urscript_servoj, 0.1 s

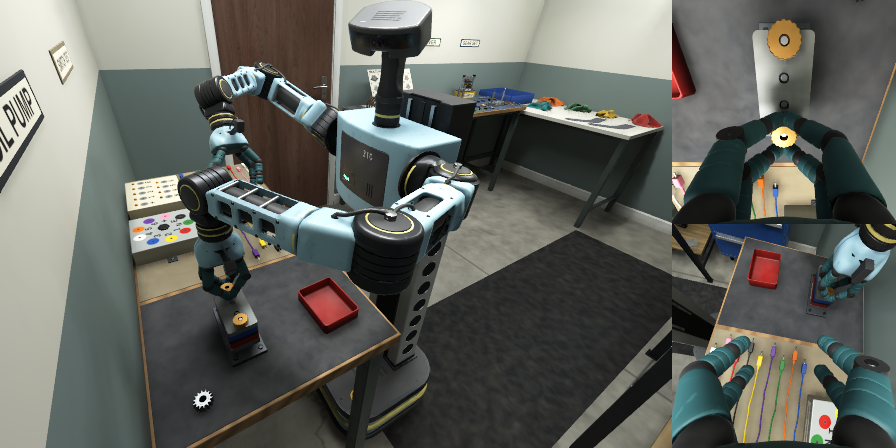R joints 138 61 -121 119 138 -63 34, 407 -112 210, -1 58 -82, 97 19 12, 69, tips 19 -43 131, 19 43 131, -19 43 131, -19 -43 131. L joints 96 29 -91 90 -85 91 62, 508 89 85, 0 0 -100, 100 0 0, 0, tips 19 4 130, 19 -6 130, -19 -6 131, -19 5 130. Torso joints 647. Base. Camera 570 584 546, -45 -71 -54, -86 51 5
servoj([2.4128, 1.0593, -2.1117, 2.0802, 2.4104, -1.1017, 0.5859]) # right
rq_move(97) # right
set_thumb([0.019, -0.043, 0.131]) # right
set_index([0.019, 0.043, 0.131]) # right
set_middle([-0.019, 0.043, 0.131]) # right
set_ring([-0.019, -0.043, 0.131]) # right
servoj([1.6780, 0.5030, -1.5917, 1.5791, -1.4891, 1.5936, 1.0795]) # left
rq_move(255) # left
set_thumb([0.019, 0.004, 0.130]) # left
set_index([0.019, -0.006, 0.130]) # left
set_middle([-0.019, -0.006, 0.131]) # left
set_ring([-0.019, 0.005, 0.130]) # left
set_torso([0.647])
set_base([0.000, 0.000, 0.0000])

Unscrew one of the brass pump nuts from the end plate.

servoj([2.4133, 1.0596, -2.1116, 2.0810, 2.4101, -1.1015, 0.5867]) # right
rq_move(96) # right
servoj([1.6867, 0.5024, -1.6015, 1.5780, -1.4809, 1.5894, 1.7850]) # left
set_thumb([0.018, -0.010, 0.123]) # left
set_index([0.019, 0.016, 0.118]) # left
set_middle([-0.019, 0.017, 0.118]) # left
set_ring([-0.019, -0.018, 0.117]) # left
set_base([0.000, 0.000, -0.0002])
